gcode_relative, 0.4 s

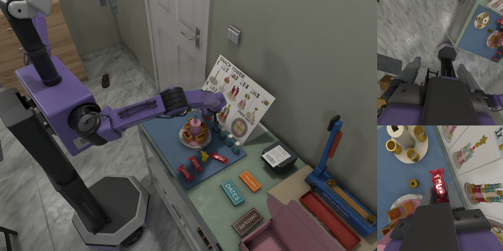R 628 -267 65, 16 40 -90, 93 -37 0, 38. L 443 225 543, 0 0 -100, 0 -100 0, 94. Base. Camera -56 -882 1056, 43 48 -76, 74 -67 0

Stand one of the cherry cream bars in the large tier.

T1 G91 G1 X-20.2 Y2.9 Z45.4 A-14.9 B5.6 C1.7 S28.4
